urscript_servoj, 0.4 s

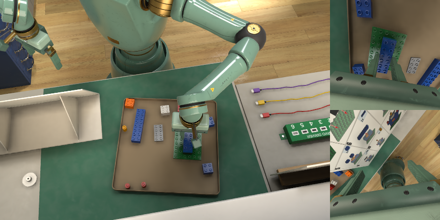R joints 133 13 -100 94 -95 103 -134, 475 -5 218, 0 0 -100, 0 -100 0, 110. L joints 131 93 -119 108 121 -105 75, 414 510 62, 1 0 -100, 45 -89 0, 29. Torso joints 199. Base. Camera 790 671 978, -40 -27 -88, -52 86 -2
servoj([2.3196, 0.2194, -1.7389, 1.6383, -1.6601, 1.8014, -2.3453]) # right
rq_move(0) # right
servoj([2.2878, 1.6255, -2.0831, 1.8766, 2.1054, -1.8354, 1.3018]) # left
rq_move(187) # left
set_torso([0.199])
set_base([0.000, 0.000, 0.0000])

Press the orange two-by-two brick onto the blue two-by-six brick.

servoj([2.3186, 0.2200, -1.7392, 1.6388, -1.6603, 1.8008, -2.3452]) # right
servoj([2.2873, 1.6214, -2.0469, 1.9377, 2.1407, -1.8851, 1.3890]) # left
set_base([0.000, 0.000, 0.0001])
